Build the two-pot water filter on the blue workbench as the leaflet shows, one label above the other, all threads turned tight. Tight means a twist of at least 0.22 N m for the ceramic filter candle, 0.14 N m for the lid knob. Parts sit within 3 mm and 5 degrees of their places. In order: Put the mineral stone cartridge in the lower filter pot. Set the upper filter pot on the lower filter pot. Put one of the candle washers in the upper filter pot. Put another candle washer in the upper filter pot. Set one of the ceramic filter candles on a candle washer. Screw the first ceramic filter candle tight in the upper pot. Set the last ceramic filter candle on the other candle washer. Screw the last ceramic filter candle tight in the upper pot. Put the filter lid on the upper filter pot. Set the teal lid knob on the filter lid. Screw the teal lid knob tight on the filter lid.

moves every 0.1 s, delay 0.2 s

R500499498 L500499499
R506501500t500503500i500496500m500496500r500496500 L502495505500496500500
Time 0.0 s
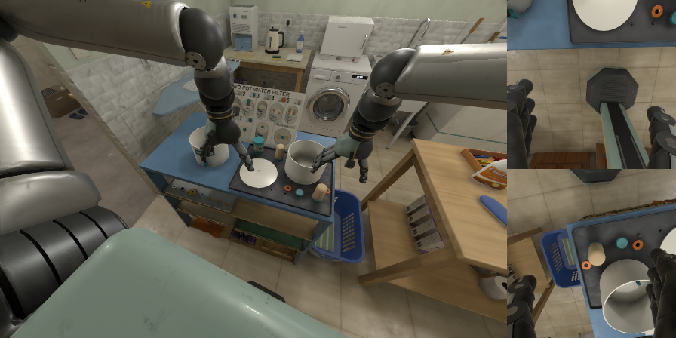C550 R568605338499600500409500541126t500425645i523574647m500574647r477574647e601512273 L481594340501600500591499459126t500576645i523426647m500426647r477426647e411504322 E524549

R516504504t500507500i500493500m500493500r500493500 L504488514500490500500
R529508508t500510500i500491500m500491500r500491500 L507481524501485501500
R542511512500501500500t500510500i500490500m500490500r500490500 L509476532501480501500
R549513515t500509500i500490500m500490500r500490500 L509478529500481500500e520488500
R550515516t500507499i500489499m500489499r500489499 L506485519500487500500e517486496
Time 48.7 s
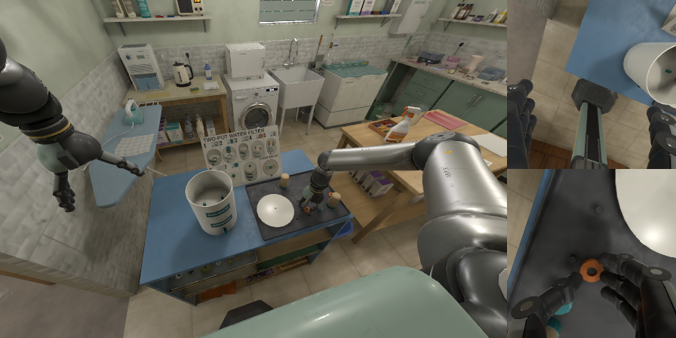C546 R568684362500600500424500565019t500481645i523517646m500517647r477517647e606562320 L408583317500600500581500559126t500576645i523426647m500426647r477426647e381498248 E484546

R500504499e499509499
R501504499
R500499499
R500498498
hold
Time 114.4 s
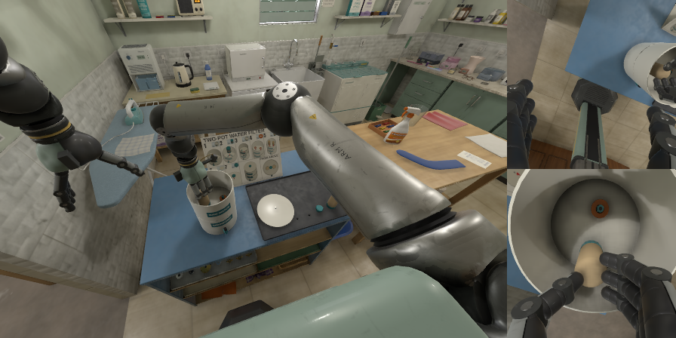C546 R449630348500600500562500422019t500482644i523518647m500519647r477518647e517540328 L408583318500600500581500559126t500576645i523426647m500426647r477426647e382498248 E484546

R502504500501544500500t500494502
R502504500501545500500m500498500
R502504500500545500500
R502504501500544500500t500494502
R502504501500544500500m500498500
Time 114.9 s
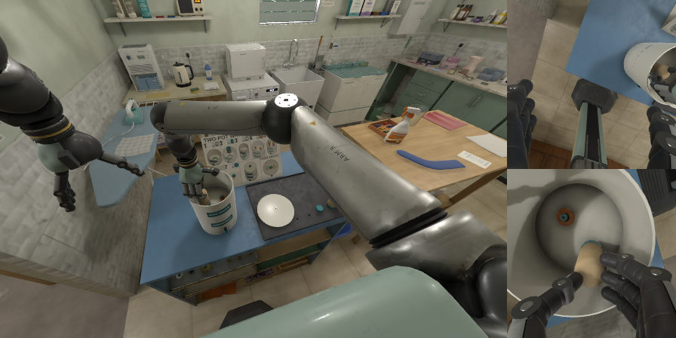C546 R449630348500600500483500401020t500481645i523518647m500518646r477518647e518546329 L408583318500600500581500559126t500576645i523426647m500426647r477426647e382498249 E484546

R503504500501544500500
R503504500501544500500
R503504501500545500500
R504504500500545500500
R504504500501545500500
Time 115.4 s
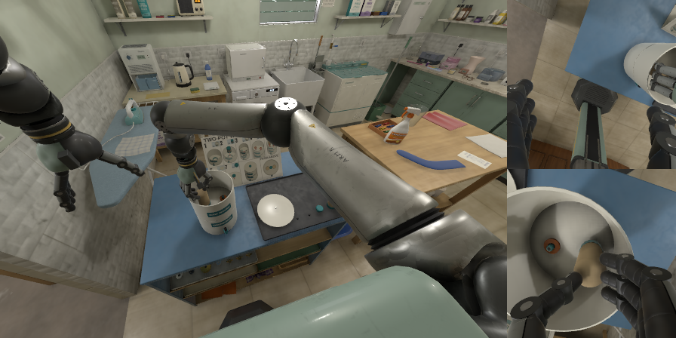C546 R449630348500600500415500447020t500480645i523518647m500518646r477518647e518547329 L408583318500600500581500559126t500576645i523426647m500426647r477426647e382498248 E484546

R504504500501544500500
R504504500500544500500
R504504499500544500500
R504504499500544500500t500495501
R504504499501544500500m500497500
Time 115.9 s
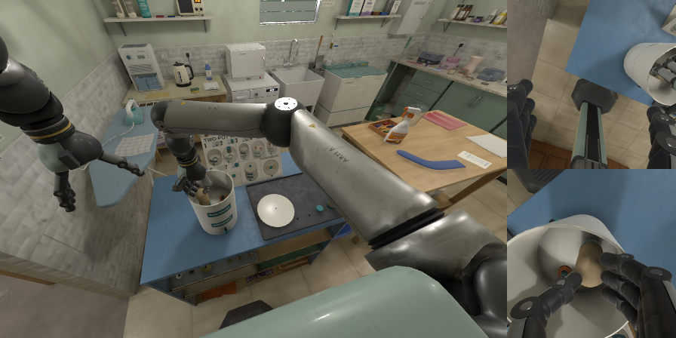C546 R449630348500600500404500528021t500480645i523518647m500518647r477518647e518547328 L409583318500600500581500559126t500576645i523426647m500426647r477426647e382498248 E484546

R503504499501544500500t500499500
R503503499500529500500t500501500
Rt500503499
R503503498499502500500
Rt500504499
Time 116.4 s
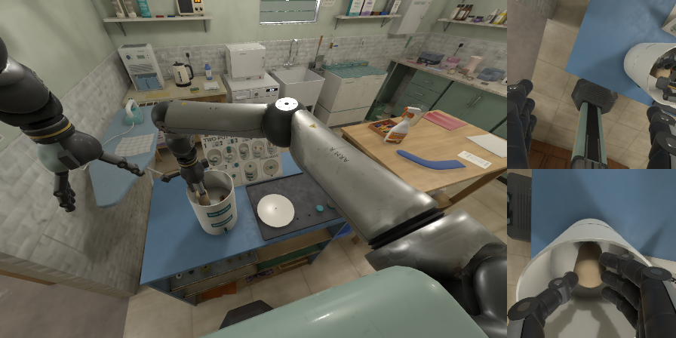C546 R449630348500600501448499586025t500475646i523518647m500518646r477518647e518547328 L409583318500600500581500559126t500576645i523426647m500426647r477426647e382498248 E484546

R502499499500500500500t500503499i500502500m500499501r500502500
R502495499t500502499m500500501r500503500
R503491499500498499500e495484496
R502491498499481499500m500501499e494471493
R502495498499460500500m500502499e494469492
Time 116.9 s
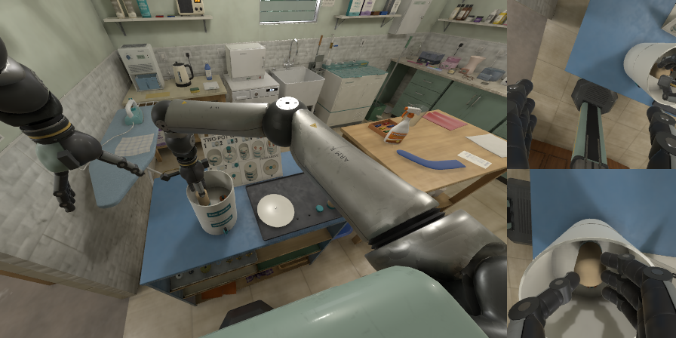C546 R449630348500600501450499587023t500478645i523519647m500518647r477519647e519547328 L408583317500600500581500559126t500576645i523426647m500426647r477426647e382498248 E484546

R502498498500449500500e497478494
R502499499500446500500
R502499500499445500500
R502499500499446500500e495486493
R501499500500446500500
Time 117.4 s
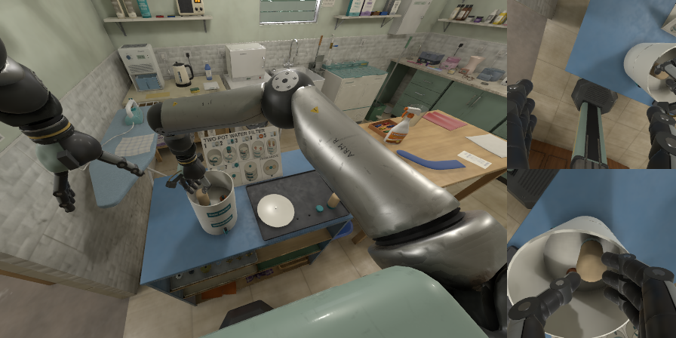C546 R449628348500600500406500533024t500478645i523520647m500520647r477521647e517534326 L408583317500600500581500559126t500576645i523426647m500426647r477426647e382498248 E484546

R502499499500446500500
R502499498500446500500
R502499499500445500500
R501499499500445500500e496498497
R501499499500446500500e497501499
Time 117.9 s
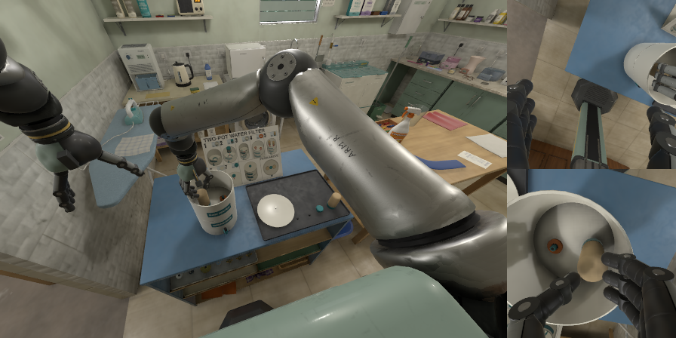C546 R449628348500600500423500436024t500478645i523520647m500520647r477521647e516526322 L408583317500600500581500559126t500576645i523426647m500426647r477426647e382498248 E484546

R502500499499447499500e498504500
R502499499500447499500e497504500
R502499499500446500500e497503500
R501498499500445500500e498500499
R501499499500445500500e499502500
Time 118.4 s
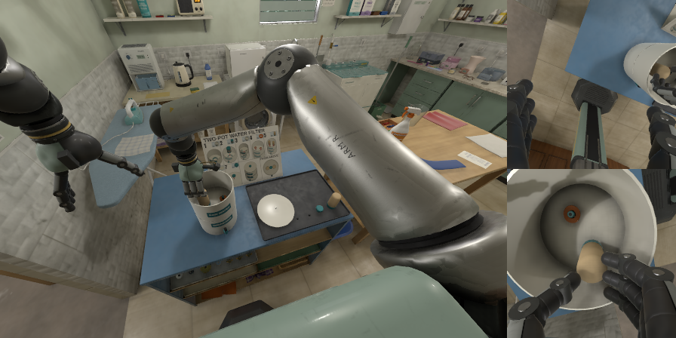C546 R449628348501600500516500401024t500478645i523520647m500520647r477521647e515525321 L408583317500600500581500559126t500576645i523426647m500426647r477426647e382498248 E484546

R502499499500446500500e498503500
R502500499499446499500e497503499
R501499499499446499500e497502499
R501499499500446500500e498500499
R502499499500446500500e499500499
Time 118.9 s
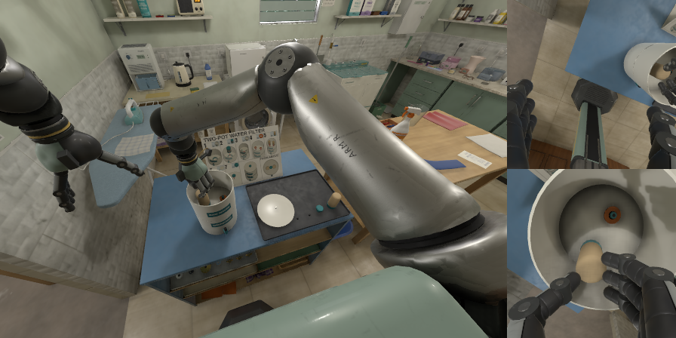C546 R449628348500600500593500464024t500478645i523520647m500520647r477521647e515524321 L408583317500600500581500559126t500576645i523426647m500426647r477426647e382498248 E484546

R502499499500446500500e499503500
R502499499500446500500e497503500
R502502499500446500500
R502503499500447500500e494496495
R502503499500464500500
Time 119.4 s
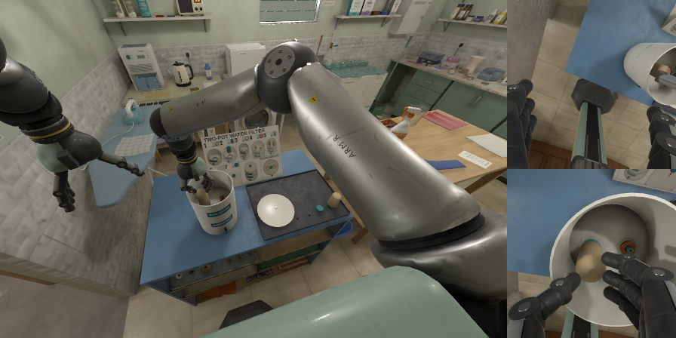C546 R449627348500600500579500561024t500478645i523520647m500520647r477521647e515524321 L408583317500600500581500559126t500576645i523426647m500426647r477426647e382498248 E484546

R501500499500486500500
hold
hold
R502500499500501500500t500501500i500499500m500499500r500499500
R502501499500507500500
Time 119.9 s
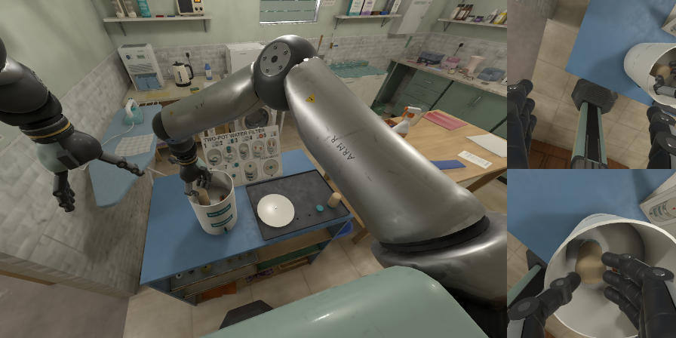C546 R449629348500600500537500593024t500478645i523520647m500520647r477521647e514522320 L408583317500600500581500559126t500576645i523426647m500426647r477426647e382498248 E484546

R502503499500515500500t500506498i500497499m500497499r500497499
R501504499500526500500t500501500i500498500m500498500r500498500
R501504499500537501500t500504499i500498500m500498500r500498500
R502504499500543501500t500508497i500496499m500496499r500496499
R502505499500544500500t500504499i500498499m500498499r500498499
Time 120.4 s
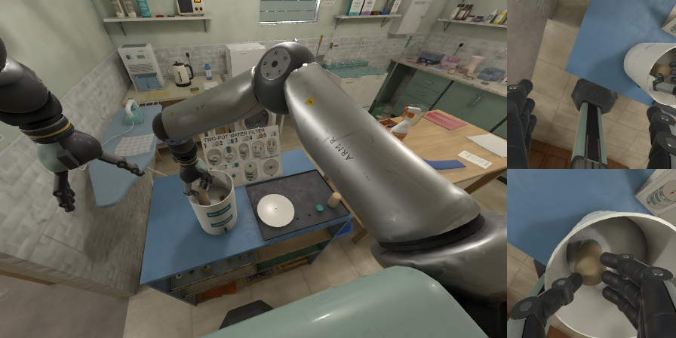C546 R449630348501600500557500582019t500481644i523518646m500518646r477519646e514525321 L408583317500600500581500559126t500576645i523426647m500426647r477426647e382498248 E484546

R502504499500544500500m500498500
R502504499500544500500t500502500
R502504499500544500500
R502504499500544500500
R502504499500544500500
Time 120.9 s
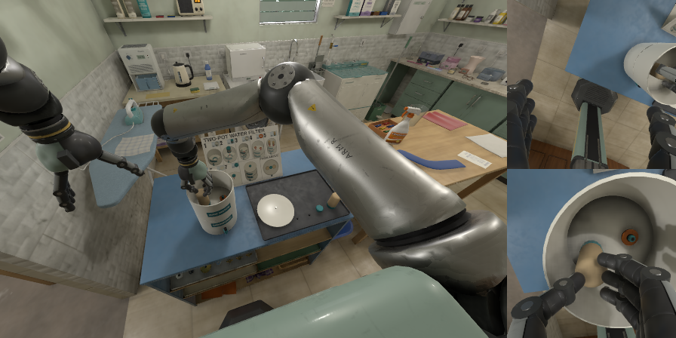C546 R449630348500600500599500514018t500484643i523516645m500519646r477516645e516532325 L408583318500600500581500559126t500576645i523426647m500426647r477426647e382498248 E484546

R502504499501544500500
R502504499501544500500t500501500
R502504499500544500500r500501501
R502504499500544500500
R502504499500544500500i500501501
